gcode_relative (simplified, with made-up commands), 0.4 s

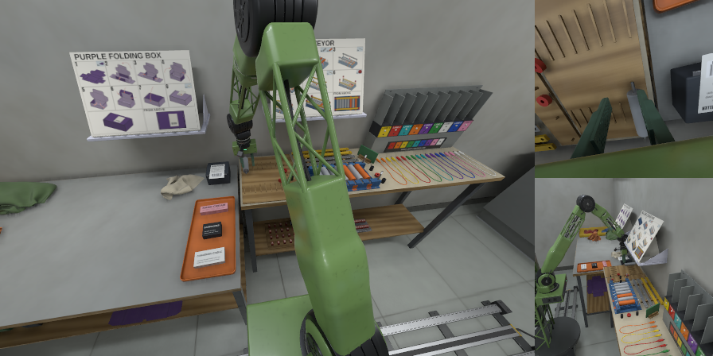R 766 171 61, 0 -8 -100, 1 100 -8, 42. Base. Camera 23 182 627, 74 -11 -66, -15 -99 0

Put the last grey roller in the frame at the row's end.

G91 G1 X42.6 Y11.1 Z0.3 A3.5 B0.1 C0.0 S41.8
